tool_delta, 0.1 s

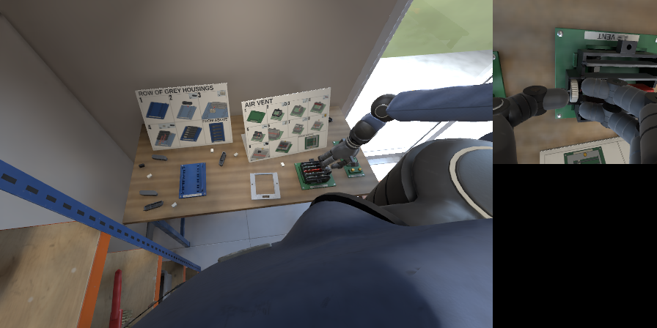R 385 817 494, -17 99 -2, -98 -17 -12, 12, tips 0 -18 159, 15 17 161, -15 16 160. Camera 1719, 0 85 53, 100 1 0

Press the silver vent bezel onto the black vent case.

R500500500500500500501t500499500i500501500m500501500
